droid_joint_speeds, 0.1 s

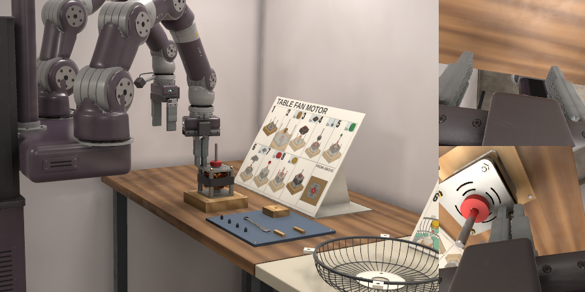R joints -32 27 30 86 0 36 138, 412 30 110, 0 0 -100, -96 27 0, 7. L joints 16 13 32 95 0 40 -16, 422 290 173, 0 0 -100, 0 -100 0, 94. Torso joints 722. Base. Camera -441 -1586 493, 48 86 -18, 87 -49 2

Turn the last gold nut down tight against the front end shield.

[-0.01, 0.06, -0.04, -0.06, -0.03, 0.11, 1.93, 1.00, 0.00, 0.00, 0.00, 0.00, 0.00, 0.00, 0.00, 0.00, 0.000, 0.000, 0.000, 0.00]
